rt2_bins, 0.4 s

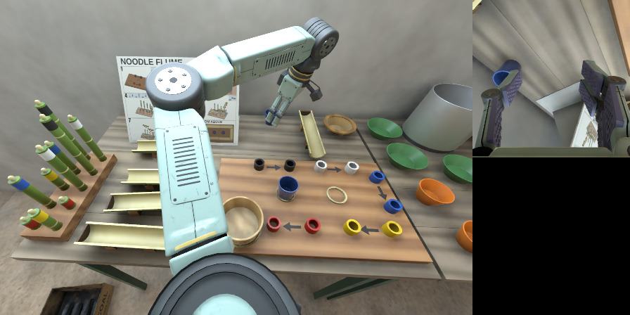R 759 -233 129, 17 17 -97, -71 71 0, 76. Base. Head -8 48. Camera 234 -11 518, 66 -9 -74, -14 -99 0

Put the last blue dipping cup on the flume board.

0 189 119 121 128 129 129 94 128 128 128 128 128
